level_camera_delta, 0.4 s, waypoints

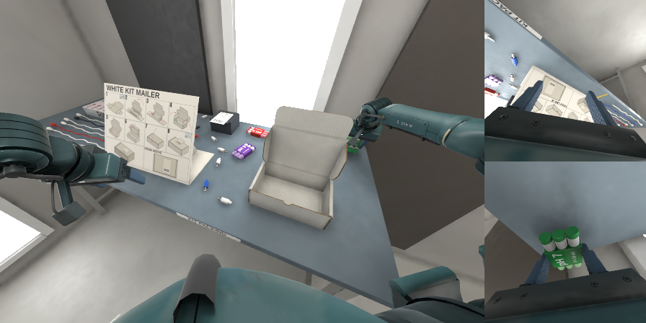R 467 397 568, 24 89 40, -86 0 51, 58. L -297 298 265, -6 87 49, -99 0 -11, 83. Base. Camera 448, 0 66 75, 100 0 0

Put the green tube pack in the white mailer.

R503436416500490500497 L500500500 B500500500
